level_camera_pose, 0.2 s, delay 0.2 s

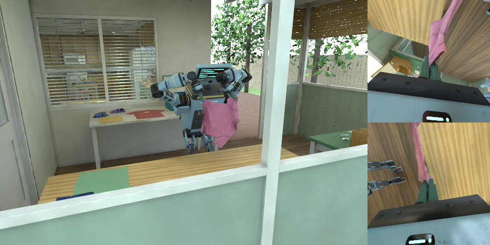R 143 335 1872, 40 91 -10, 23 -20 -95, 3. L 405 341 1933, 53 85 -5, -24 21 95, 3. Base. Camera 1547, 0 26 96, 100 2 0
R536584718540591490523480405003 L601585733553585495476521595003 B500500500

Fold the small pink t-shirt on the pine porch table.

R535593720539592492523482404000 L601594734552585496477518596000
